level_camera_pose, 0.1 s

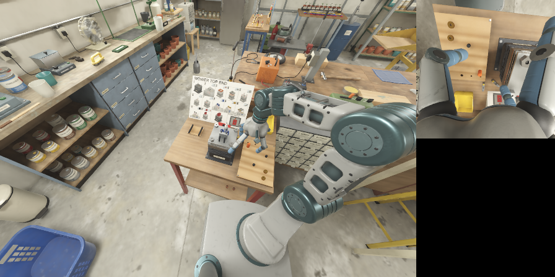R 208 564 407, 0 100 0, -53 0 85, 102, tips 0 -59 157, 124 0 138, 0 62 158, -124 0 138. Base. Camera 748, 0 80 60, 100 0 0
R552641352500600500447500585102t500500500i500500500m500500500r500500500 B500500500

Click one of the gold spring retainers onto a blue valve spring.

R558648347500600500446500584081t500512499i500500499m500488500
